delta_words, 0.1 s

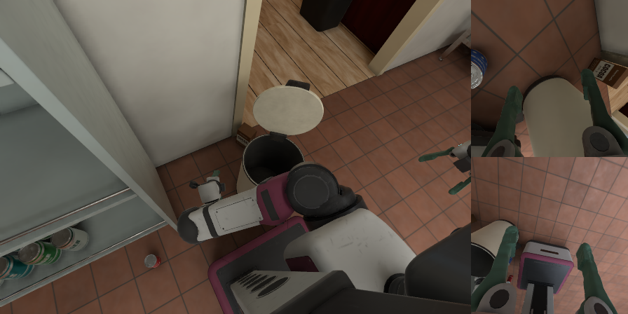R 649 587 255, 0 100 0, 47 0 -88, 100. L -11 962 332, 14 90 42, -13 -40 91, 100. Camera 1134, 6 90 44, 100 -7 0

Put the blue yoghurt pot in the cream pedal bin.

R right 0 L left 4 down 13 near 22 tipnear 3 tipleft 8
